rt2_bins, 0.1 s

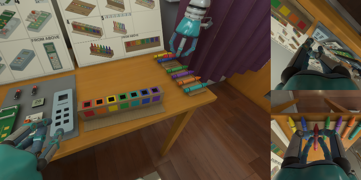R 505 -343 63, -1 14 -99, -72 69 10, 17, tips 0 -14 123, 16 0 122, 0 16 122, -15 0 122. L 303 107 73, 81 -20 -56, -54 13 -83, 0, tips 0 -22 111, 18 0 130, 0 -25 130, -17 0 131. Base. Head -20 47. Camera 151 -27 314, 64 -23 -73, -34 -94 0

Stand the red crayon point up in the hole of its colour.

0 128 128 128 128 128 128 252 128 126 128 129 128 128 128 129 128 127 128 128 128 128 128 128 128 128 255 128 128 128 128 128 128 128 128 128 128 128 128 128 128 128 128 128
